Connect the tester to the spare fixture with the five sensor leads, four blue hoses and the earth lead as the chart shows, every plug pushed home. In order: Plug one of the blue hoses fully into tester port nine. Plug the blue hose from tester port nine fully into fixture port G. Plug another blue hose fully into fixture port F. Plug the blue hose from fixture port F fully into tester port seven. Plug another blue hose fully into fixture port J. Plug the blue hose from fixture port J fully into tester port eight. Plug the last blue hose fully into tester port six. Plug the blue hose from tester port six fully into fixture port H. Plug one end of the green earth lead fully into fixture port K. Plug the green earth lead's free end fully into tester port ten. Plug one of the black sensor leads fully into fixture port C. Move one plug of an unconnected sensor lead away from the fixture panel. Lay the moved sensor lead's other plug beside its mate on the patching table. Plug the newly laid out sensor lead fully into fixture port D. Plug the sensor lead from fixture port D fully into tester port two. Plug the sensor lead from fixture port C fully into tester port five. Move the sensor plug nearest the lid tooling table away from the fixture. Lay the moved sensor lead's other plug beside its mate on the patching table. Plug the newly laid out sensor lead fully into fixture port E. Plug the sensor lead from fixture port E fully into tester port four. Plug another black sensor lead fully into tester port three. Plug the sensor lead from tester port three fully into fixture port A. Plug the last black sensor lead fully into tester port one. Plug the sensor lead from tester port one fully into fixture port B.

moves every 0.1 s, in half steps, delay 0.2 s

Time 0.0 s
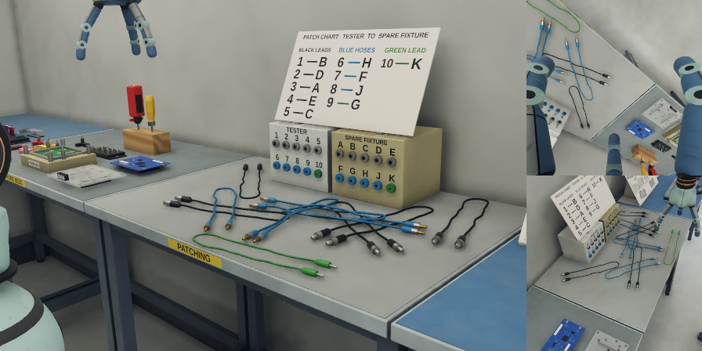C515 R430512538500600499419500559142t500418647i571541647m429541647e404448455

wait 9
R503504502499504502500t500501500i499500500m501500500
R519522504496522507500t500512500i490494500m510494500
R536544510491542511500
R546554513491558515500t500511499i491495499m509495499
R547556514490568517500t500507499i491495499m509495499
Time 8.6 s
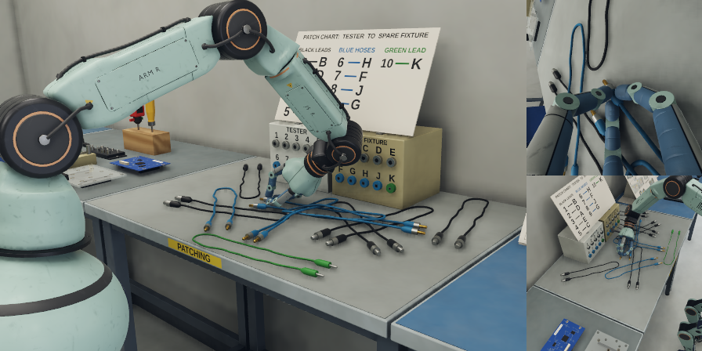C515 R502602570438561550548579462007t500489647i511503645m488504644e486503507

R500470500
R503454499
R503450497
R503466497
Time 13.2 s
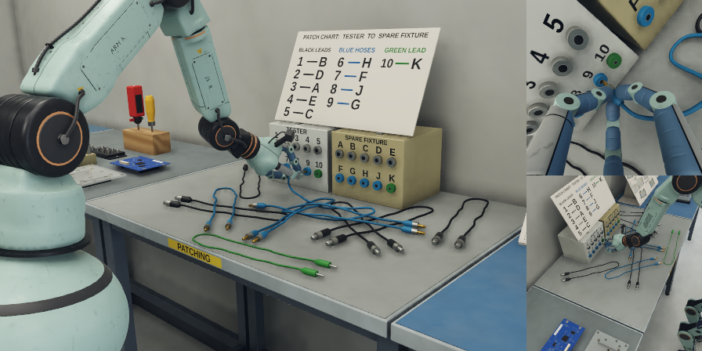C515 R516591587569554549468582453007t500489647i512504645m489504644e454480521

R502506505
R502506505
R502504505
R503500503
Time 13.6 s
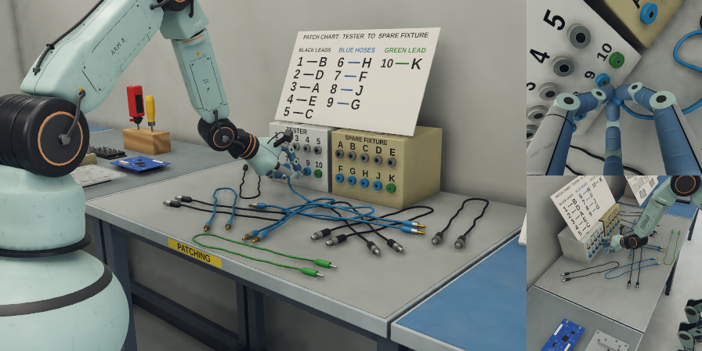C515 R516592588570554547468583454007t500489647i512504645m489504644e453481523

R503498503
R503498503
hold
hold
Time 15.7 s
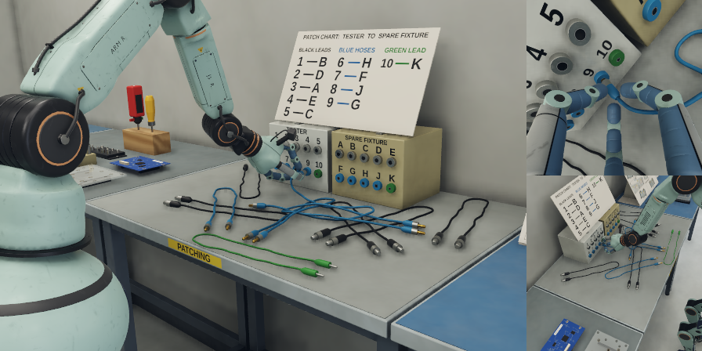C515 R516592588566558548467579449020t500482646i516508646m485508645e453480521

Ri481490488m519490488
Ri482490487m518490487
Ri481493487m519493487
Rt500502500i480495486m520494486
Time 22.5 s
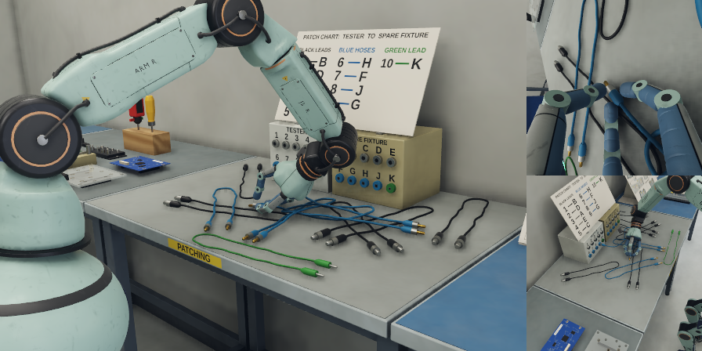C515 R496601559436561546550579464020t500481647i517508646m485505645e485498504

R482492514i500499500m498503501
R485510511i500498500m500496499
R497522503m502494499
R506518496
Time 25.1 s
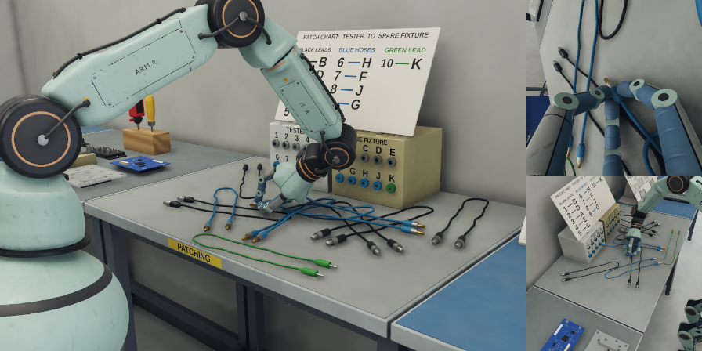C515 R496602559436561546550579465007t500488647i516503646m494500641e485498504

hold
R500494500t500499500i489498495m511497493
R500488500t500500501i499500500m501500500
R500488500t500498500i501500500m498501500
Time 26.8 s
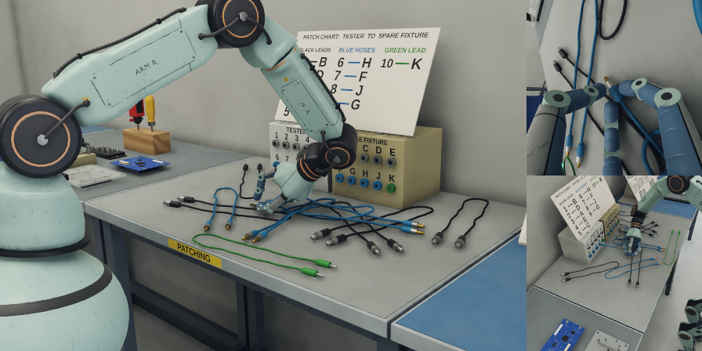C515 R496602559436561546550579465018t500481647i518504646m487503643e485498504

Ri481495492m518494490
Rm519494486
Rt500504499m520496486
Rt500506498m521498486
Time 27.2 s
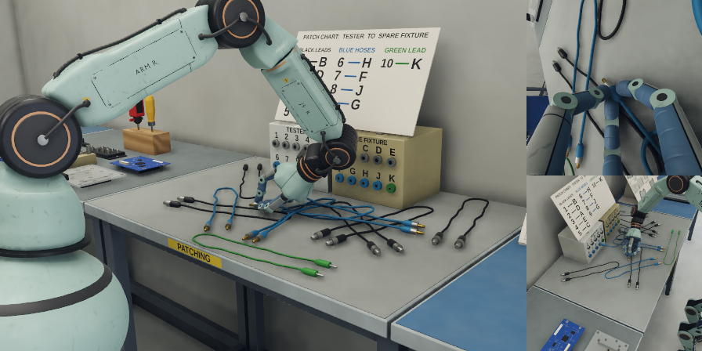C515 R496602559436561546550579465008t500486647i516502646m493500641e485498504

Rt500508497
Rt500510496m520497486
Rt500510495
Rt500511495m519496486
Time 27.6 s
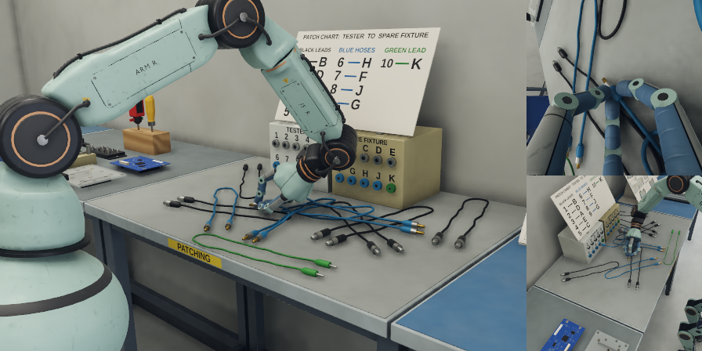C515 R496602559436561546550579465007t500487647i516502646m494501641e485499504

hold
hold
R500488500
R500470500
R501454498
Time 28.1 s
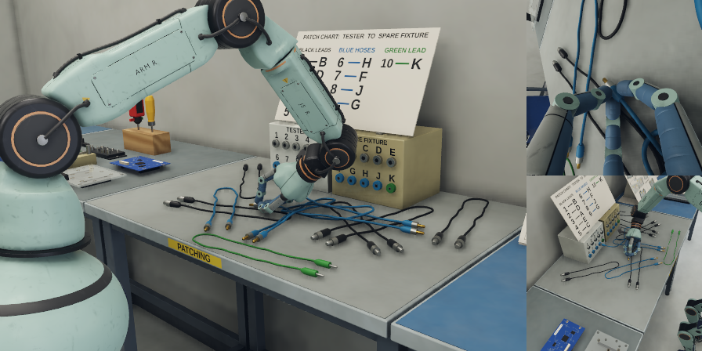C515 R496602559436561546550579465006t500489647i517502646m495501641e485499504

R503448497
R503466497
hold
hold
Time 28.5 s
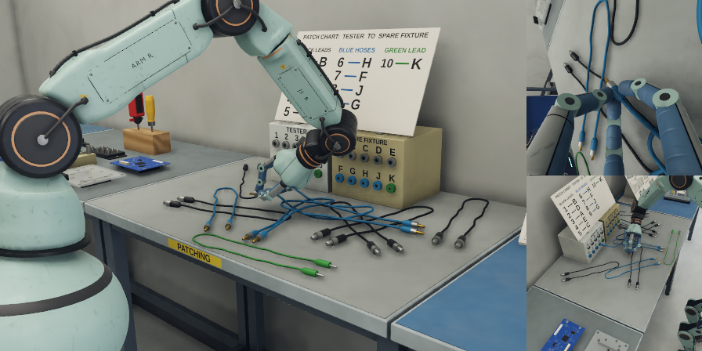C515 R496594559436562546550579465005t500491646i518504646m495502641e482492502

R500500500
R499500502
R500514522
R503530546
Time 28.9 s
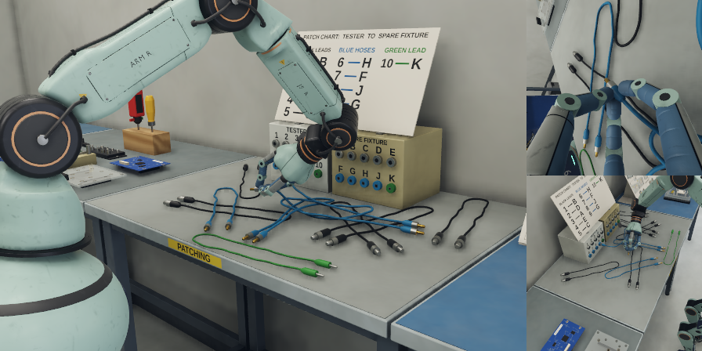C515 R496592559436561546550579465005t500491646i518504646m495502641e482492502

R503540542
R502540518
R499524502
hold
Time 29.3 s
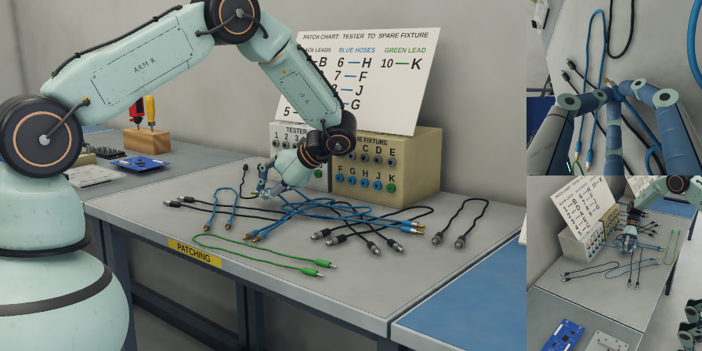C515 R497598566435561545550579464005t500491646i518504646m495502641e483498506

R500502500
hold
R500500500t500498501i485495493m515494489
R500496500t500499500i493498497m507498495
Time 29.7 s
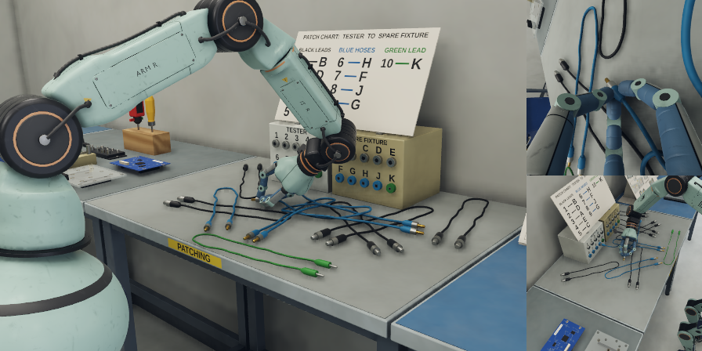C515 R497601566435561545550579465005t500491646i518504646m495502641e484500507

R500494500i501500500m500501500
R500492500t500499499i503502500m498503500
R501490498t500497500i504502500m496504501
R509482493t500490500i505505500m490507503
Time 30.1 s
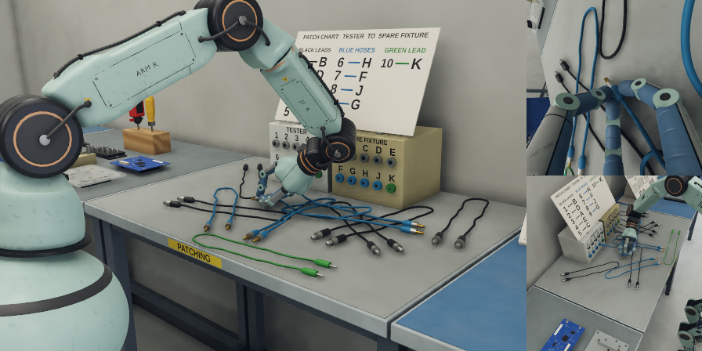C515 R497600566436561546550579465007t500489647i518505646m495501641e484500507

R521472485i502505500m490506504
R533464476i497503500m492505504
R541458471m495503503
R530470479i497500500
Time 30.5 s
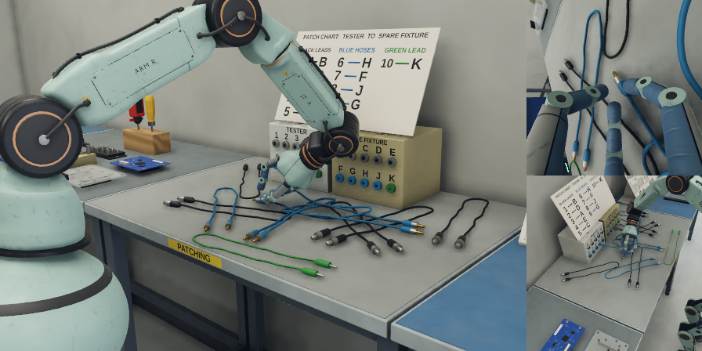C515 R499596564436562545550579465023t500481646i523509646m487507643e484498505

hold
Ri499501500
hold
Rt500501500i498500500m501500500
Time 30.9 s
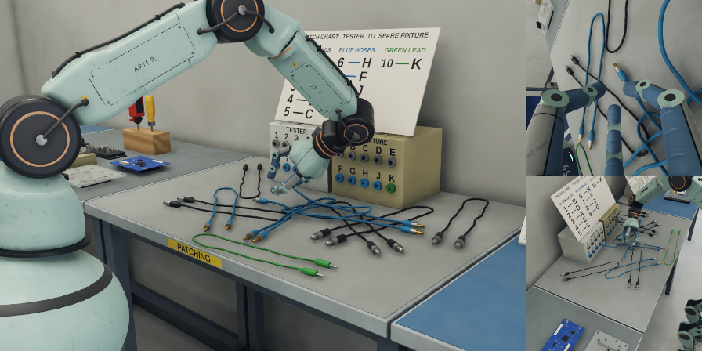C515 R505590560436561546550579465026t500479646i519510646m482510646e485496502

R490504509500506500500t500504499i495497498m504497498
R478512519500514500500t500501500i499499500m501499500
R470520527500518500500t500505498i493496497m507496497
R468526528500518500500t500499501i501501501m499501501
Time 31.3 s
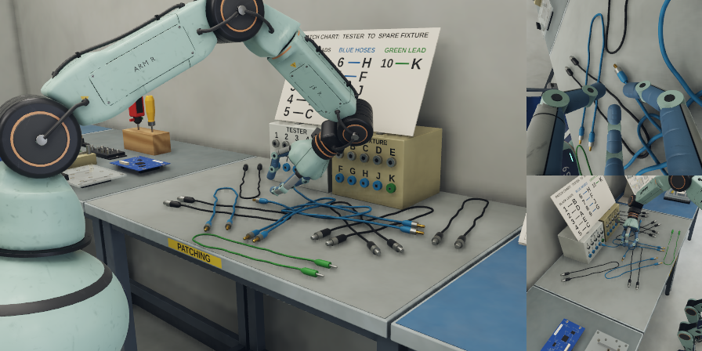C515 R504591561436561547549579464023t500480646i517510646m483510646e484495502

R473528524500514500500
R483528517500508500500
R491532507m498501501
R497532503
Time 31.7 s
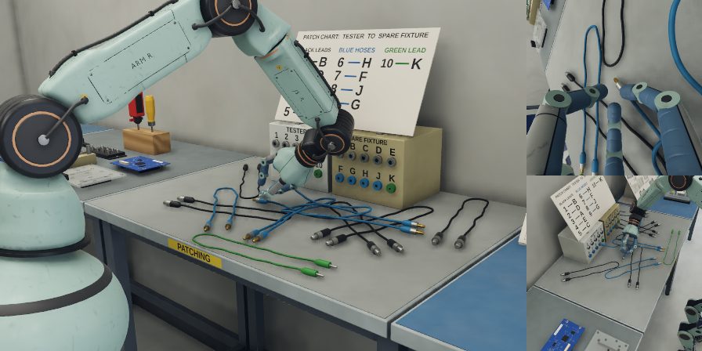C515 R498596567442561554545579458019t500482646i515509646m485509645e482493504

R499522502
R500510500
Rm499504501
Ri501505502
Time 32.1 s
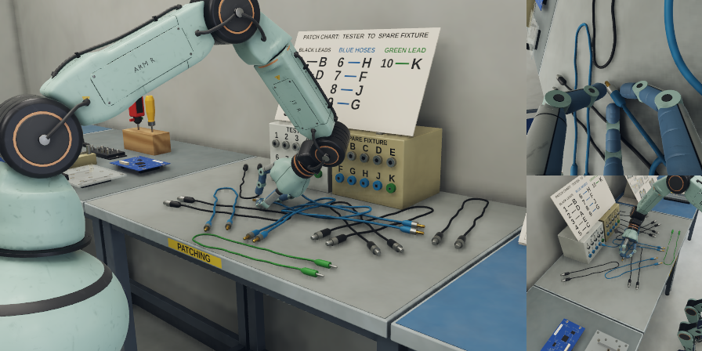C515 R497601568443561555544579457020t500481647i516507645m484507646e483497506

Rt500506500i494500502m506500502
Rt500508500i482493492m518493492
hold
Ri487497493m513497493
Rm512500494
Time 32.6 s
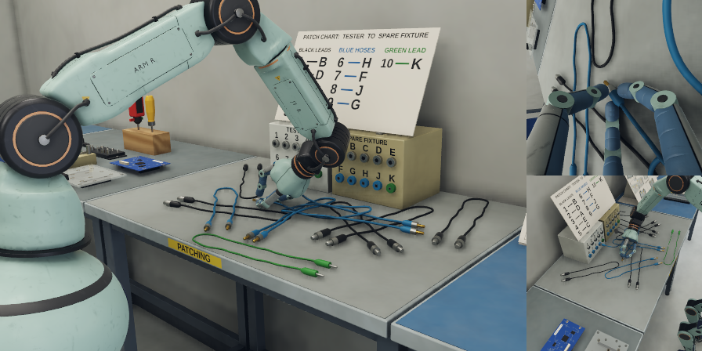C515 R497602568443561555544579457011t500485647i512504646m488504646e483497506

Rt500504498
hold
hold
hold
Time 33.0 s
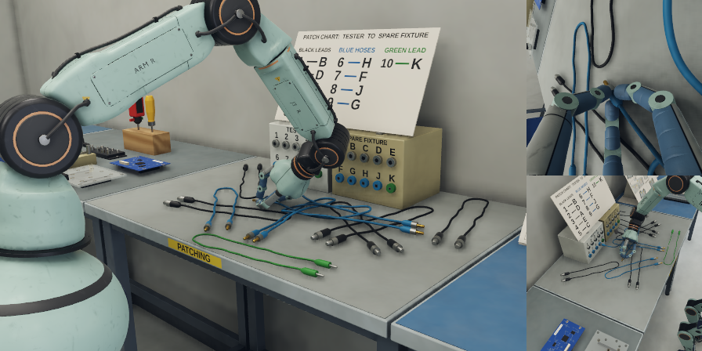C515 R496602568443561555544579457008t500487647i511502645m488503645e483497506

hold
R500486500
R500470500
R501456496
R504450495
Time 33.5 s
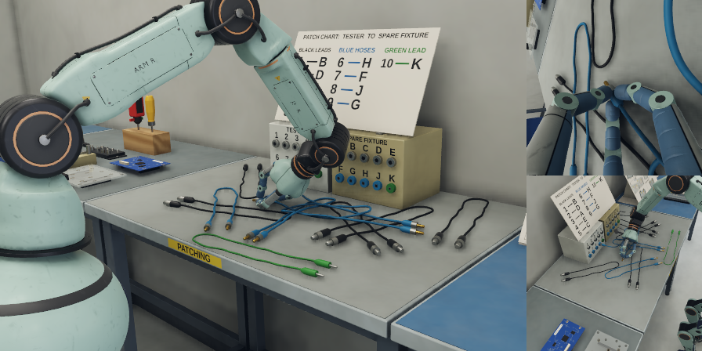C515 R496601568443561555544579457008t500488646i511503645m488504645e483496506

R503466497
hold
R500500500500500500500
hold
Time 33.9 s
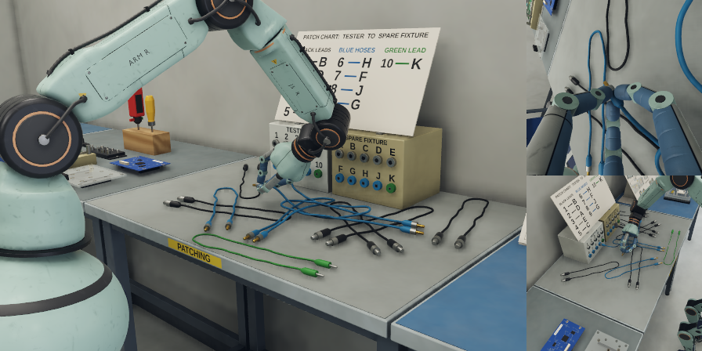C515 R497592567443562555544579457008t500489646i511503645m488505645e480490504

hold
R500478500
R501448498
R507432492506514502500
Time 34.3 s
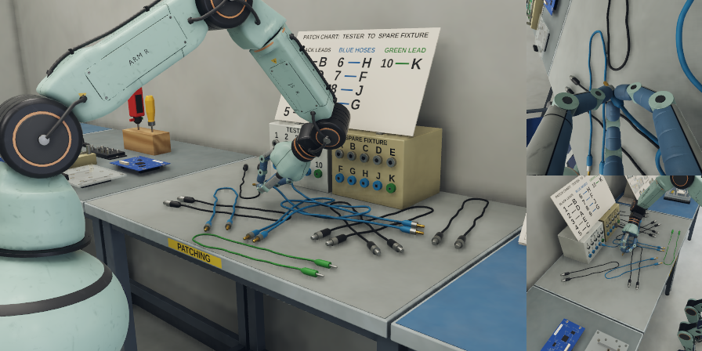C515 R497592567443562555544579457008t500489646i511503645m488505645e480490504

R514432486510534506500
R520442482513546510500
R523454479513548511500
R528466479511550511500
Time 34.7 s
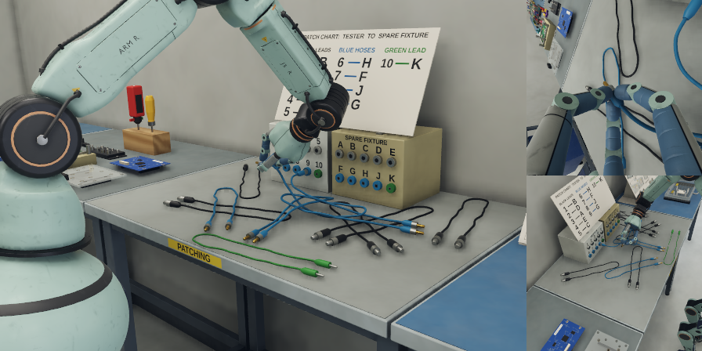C515 R499577566452557567534582455008t500489646i511503645m488505645e476480498

R530472477511552511500
R531478476508552512500
R533486476506552511500
R538498478506552511500
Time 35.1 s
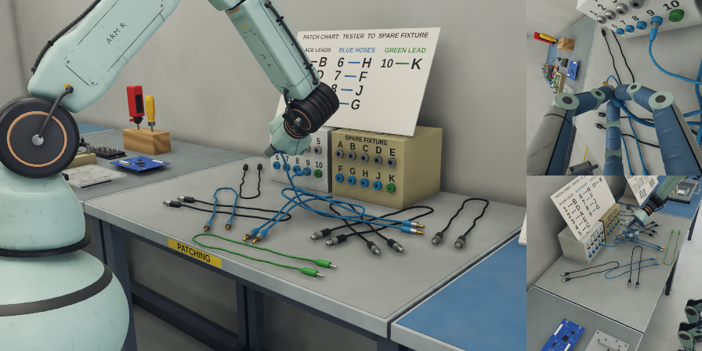C515 R506570561477548585509588453008t500489646i511503645m488505645e471472490

R538510480504550512500
R538520485501552513500
R537530487501552513500
R537538489499550514500
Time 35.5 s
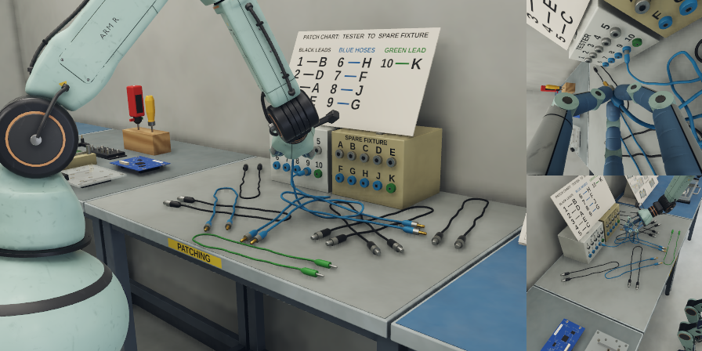C515 R515570557508544590483589458008t500489646i511503645m488505645e468468487

R540542492499550514500
R542546497497548514500
R545550505496546511500
R547550516498540510500
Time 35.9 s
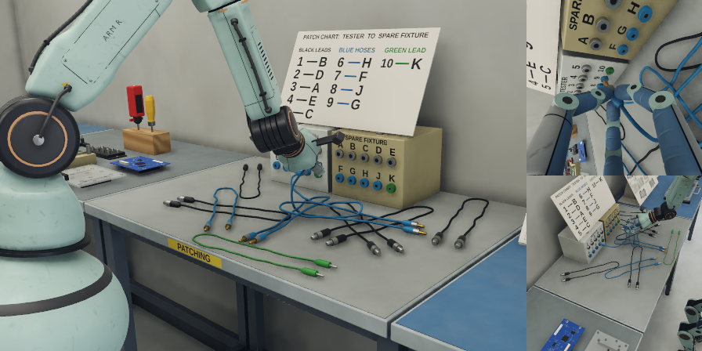C515 R525578554536547581459586469007t500489646i511503645m488505645e468469490

R549548528500530506500
R543540532499518504500
R533528532500508500500
R520512521
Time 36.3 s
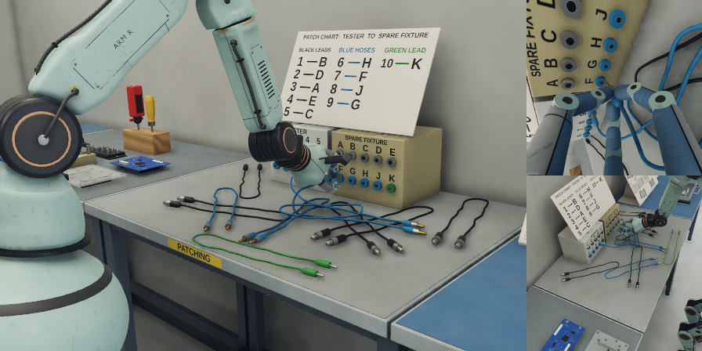C515 R536589558552551569446582480007t500489646i511503645m488505645e472476498

R507504509
hold
hold
hold
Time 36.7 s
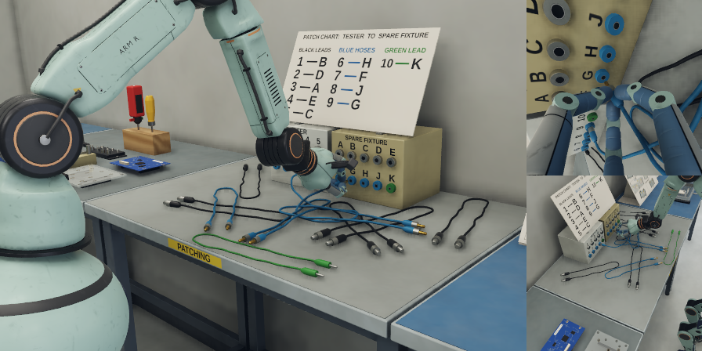C515 R539592561554551568446582481007t500489646i511503645m488505645e474481501

hold
R509500504501500498500
R515500506503500497500
R512502507
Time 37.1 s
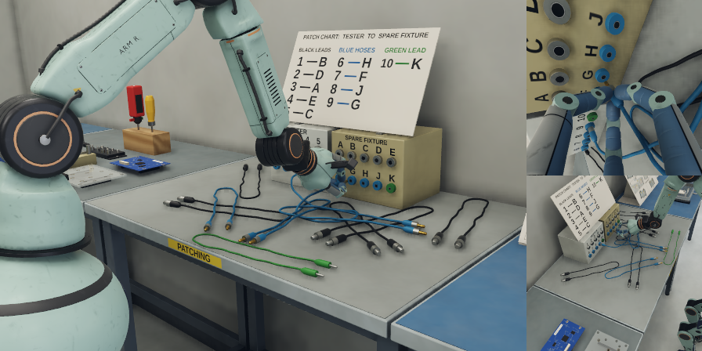C515 R540592561554550568446582481007t500489646i511503645m488505645e474481501

R504504506
R502502507
R502502507
R502502505
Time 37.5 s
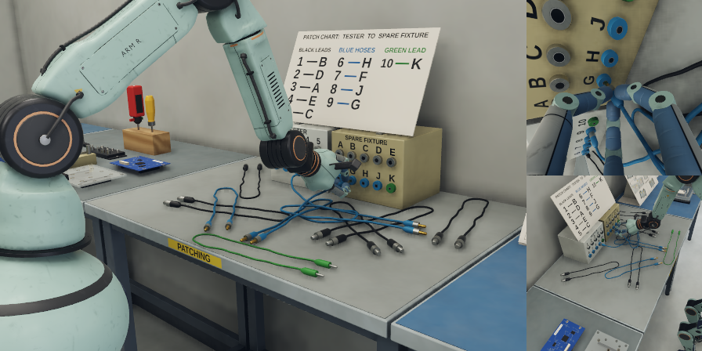C515 R542592563554549568447583482007t500489646i511503645m488505645e475483502

R503502503
R503500503
R503500503
hold
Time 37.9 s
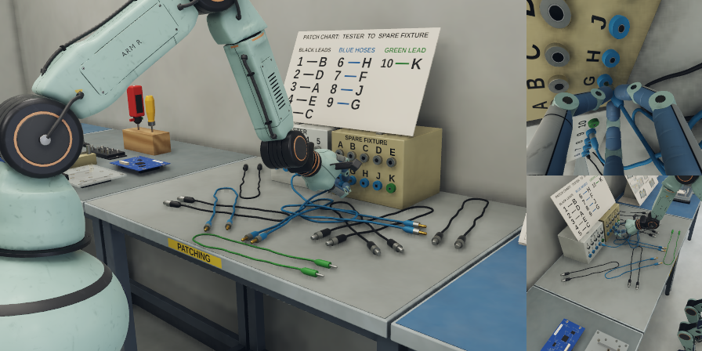C515 R542593564554549568447583482007t500489646i511503645m488505645e475483503

hold
R508500507
R513498511
R509498510
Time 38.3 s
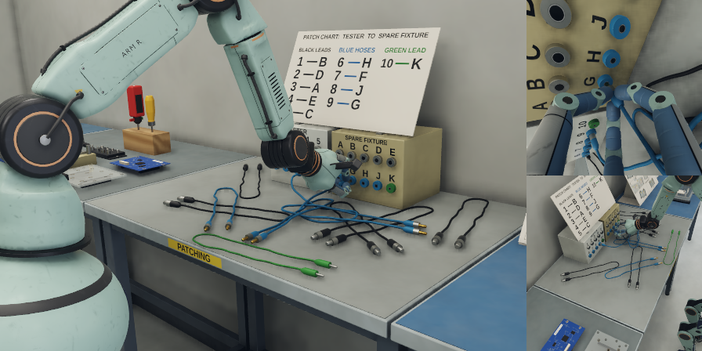C515 R542593564554549568447583482007t500489646i511503645m488506645e475483503

hold
hold
R503500503t500499501i491498496m509497496
R500500500t500499500i497499499m503499499
R499500497497498501500i501501500m499501500
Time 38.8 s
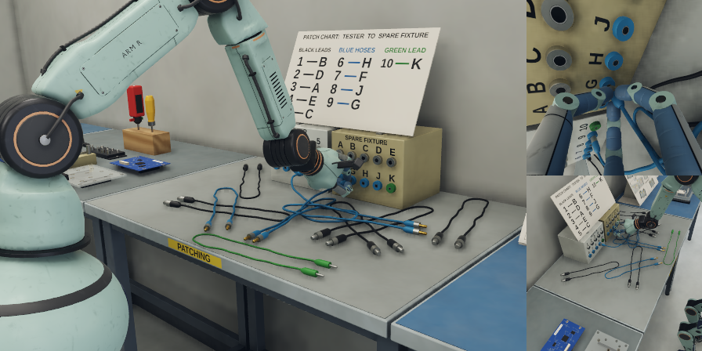C515 R543593565554549568447583482007t500490646i511503644m488506645e475484503

R497500497496496505500t500497500i503502500m497502500
R492498493493494508500t500496500i503503500m497503500
R489498489490492509500
R493498491t500496500m499501500
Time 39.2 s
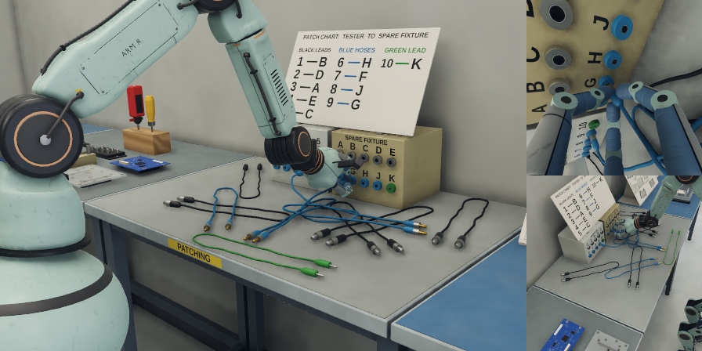C515 R543593564552552568446581479012t500487646i513504645m486507645e475483502

R499500497497498503500t500496500i501502501
R500502500499500502500i501503501m500501500
Rm499501501
Ri501502501
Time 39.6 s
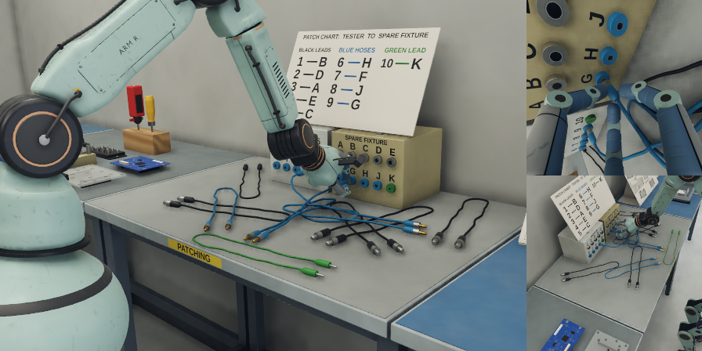C515 R541592563548556567443578474018t500482646i515507645m484508646e474481501

Rt500505501i490495500m510494500
Ri482490489m519489489
Rt500504500i482489488m519489488
Ri482490487m518490487
Rt500503499i481493487m519493487
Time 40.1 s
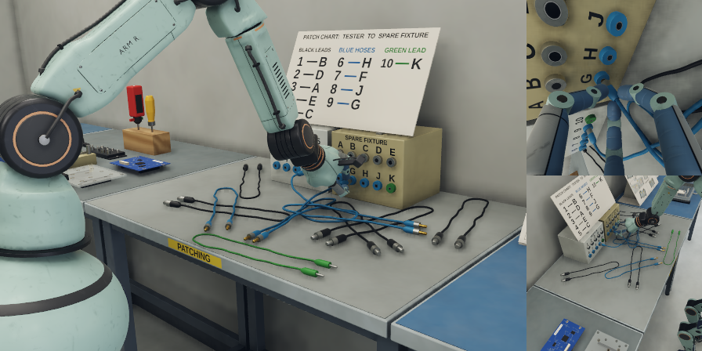C515 R541593563548556567443578475009t500485647i509505645m490505646e474481501

Rt500505498i480495487m520494487
Rt500507498m520495487
Rt500508497
R500498500t500509497
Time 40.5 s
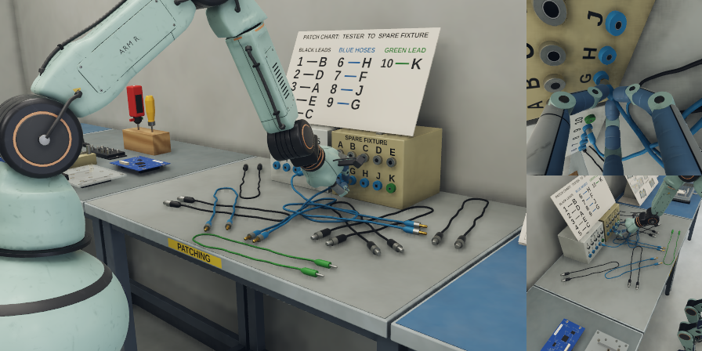C515 R541593563548556567443578475006t500485647i508502643m491503644e474481501

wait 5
R498500499
hold
hold
R503500503
R508500507
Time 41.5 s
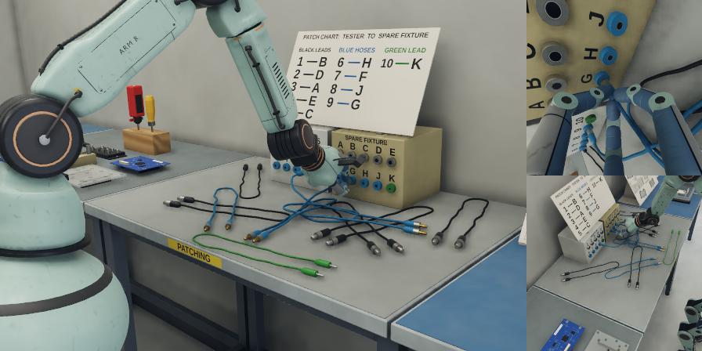C515 R541593563548556568443578475005t500487647i508503643m491504644e474481501

R511498511
R514500514
R515500517
R515500517
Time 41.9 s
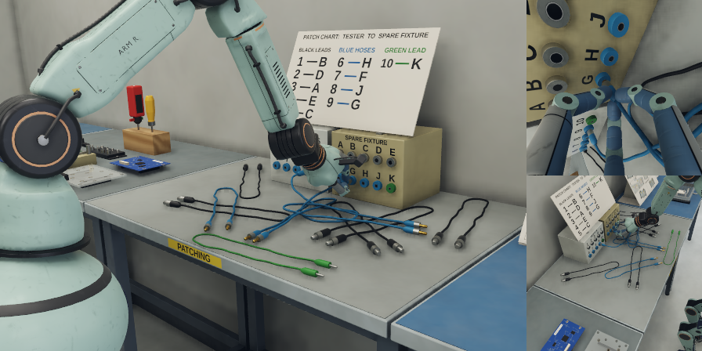C515 R542592563548557567443578475005t500488647i508505643m491506644e474481501

R512500513
Rt500497501
Rt500494501
Rt500492501
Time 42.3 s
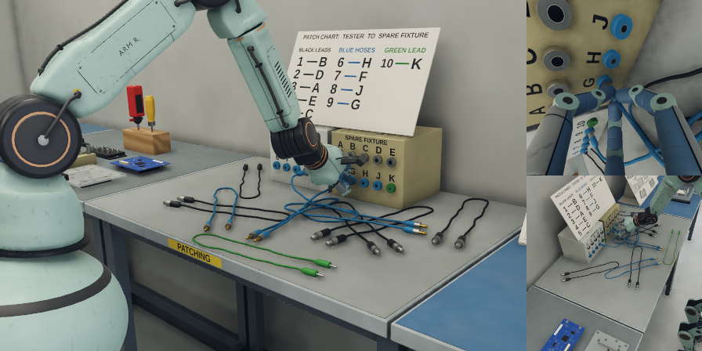C515 R543592564547557567443578474006t500489646i508506643m491507644e475482501

Rt500493500i501501501m499501501
R506498507t500494499i513507504m488507504
R503500503t500497499i514508504m486507504
R498504499i514507504m487506503
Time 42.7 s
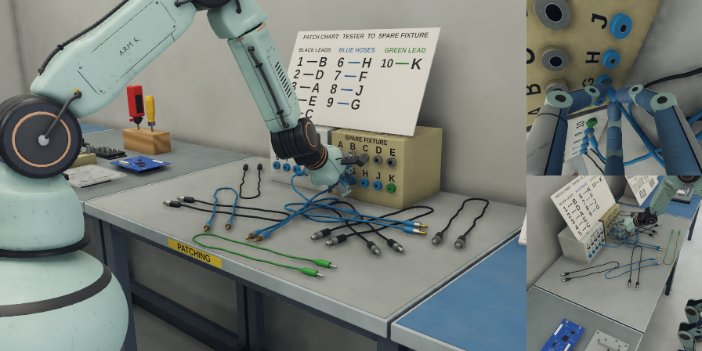C515 R543593565547557567443578474013t500481647i510507644m490507644e475482501

R492500493i504502501m497501501
R492494488i498499500m502499500
R489490485i496497499
R479480472
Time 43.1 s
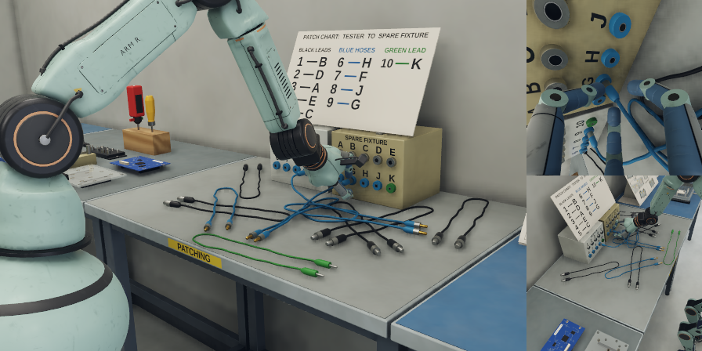C515 R542593564548556567443578475032t500479646i523513647m478512647e475482501

R470468461499496497500
R471468459496478488500
R476476463493462480500i499500500
R480482469494454476500
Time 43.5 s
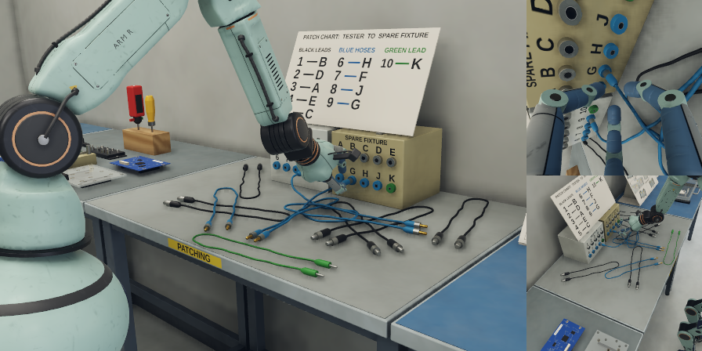C515 R537587557547556569446580472027t500479646i519511647m481511647e472476498

R480486473494452476500
R482488476497450475500
R483490478499450476500
R484492481499450476500
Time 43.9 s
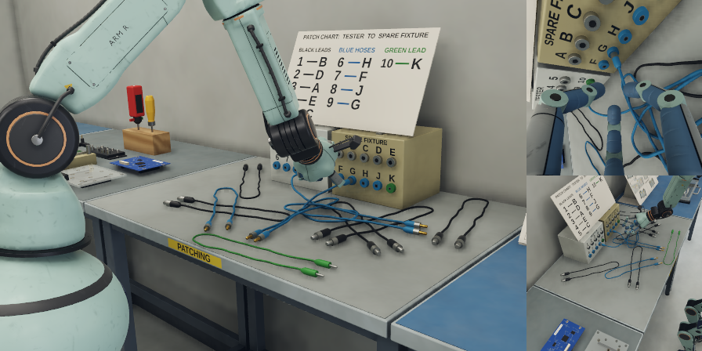C515 R532583551531552580474585455027t500479646i518511647m481511647e473473490

R488492482499450476500
R488494482499450476500
R487496484500452478500
R489496485500452478500
